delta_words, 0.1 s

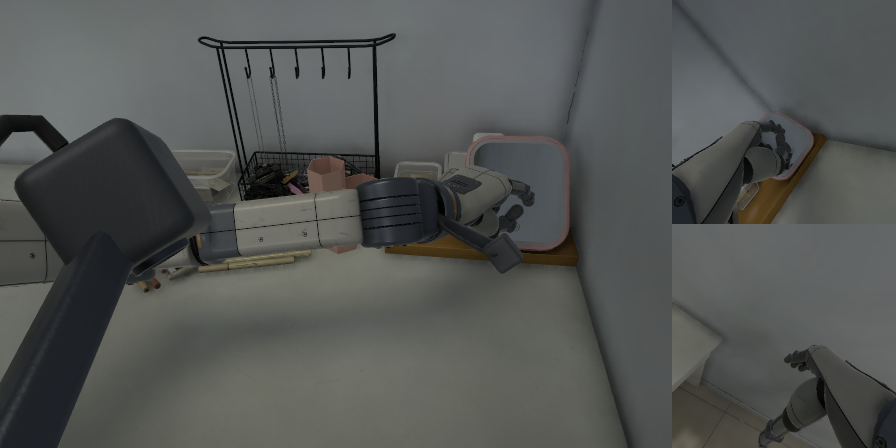R 25 217 -23, 0 100 0, 98 0 -19, 96, tips 15 -12 123, 21 106 124, 4 106 125, -13 107 122, -28 104 102. L 169 386 487, 33 89 31, -62 45 -64, 0, tips 33 -78 95, 29 -110 121, 5 -41 64, -10 -37 58, -22 -37 54. Camera 474, -4 59 81, 100 7 0

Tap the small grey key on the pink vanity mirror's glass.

R right 0 L left 2 down 4 away 1 ccw 1t499499500i500500500m500500500r500500500l500500500
